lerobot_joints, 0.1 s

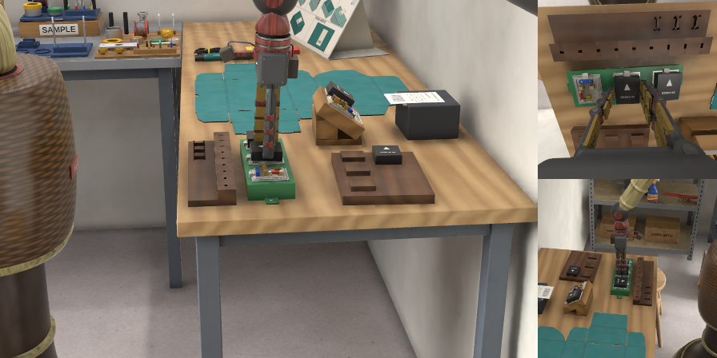R joints 0 22 37 90 6 34 -9, 563 13 68, -6 5 -100, -7 100 6, 49. Torso joints 229. Base. Camera 569 -1565 603, 0 93 -36, 100 0 -1
{"j1.pos": 0.4, "j2.pos": 22.5, "j3.pos": 37.4, "j4.pos": 89.8, "j5.pos": 5.7, "j6.pos": 33.6, "j7.pos": -9.5, "grip.pos": 37, "t1.pos": 228.9, "forward.pos": 0.0, "left.pos": 0.0, "turn_left.pos": 0.0}

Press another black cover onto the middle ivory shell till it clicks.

{"j1.pos": 0.4, "j2.pos": 22.4, "j3.pos": 37.4, "j4.pos": 89.9, "j5.pos": 5.7, "j6.pos": 33.5, "j7.pos": -9.5, "grip.pos": 30, "t1.pos": 228.9, "forward.pos": 0.1, "left.pos": 0.0, "turn_left.pos": 0.0}
